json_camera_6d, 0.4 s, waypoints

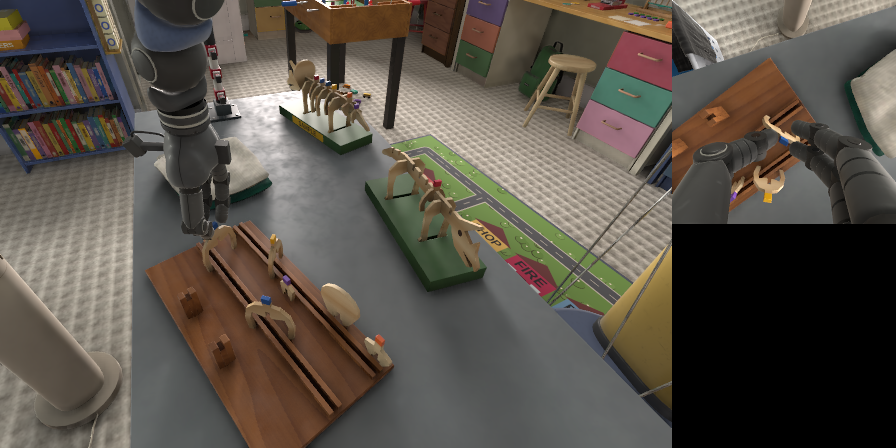R -208 -6 595, -9 69 72, 0 -72 69, 15, tips 0 -20 176, 15 18 178, -15 18 178. Camera 500, 2 -74 -67
{"arm": {"position": [-0.208, -0.006, 0.595], "rotation": [-0.996, -0.060, -0.066, -0.002, -0.721, 0.692], "gripper": 0.015, "thumb": [0.000, -0.020, 0.176], "index": [0.015, 0.018, 0.178], "middle": [-0.015, 0.018, 0.178]}}

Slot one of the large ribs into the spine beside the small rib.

{"arm": {"position": [-0.208, -0.003, 0.598], "rotation": [-0.996, -0.062, -0.067, -0.001, -0.721, 0.693], "gripper": 0.012, "thumb": [0.000, -0.019, 0.177], "index": [0.015, 0.017, 0.178], "middle": [-0.015, 0.018, 0.178]}}
